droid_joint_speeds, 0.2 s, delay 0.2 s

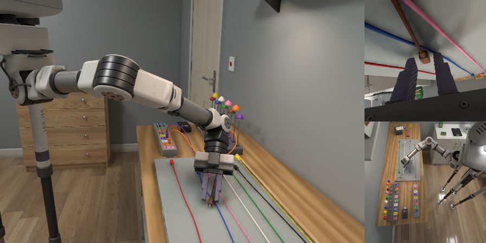R joints 27 102 -120 86 -100 99 -33, 797 -58 38, 0 -71 -71, 100 -1 0, 24. Torso joints 642. Base. Camera 837 -734 442, -18 95 -28, 98 19 3

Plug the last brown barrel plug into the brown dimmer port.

[0.00, 0.00, 0.00, 0.00, 0.00, 0.00, 0.00, 1.00, 0.000, 0.000, 0.000, 0.00]
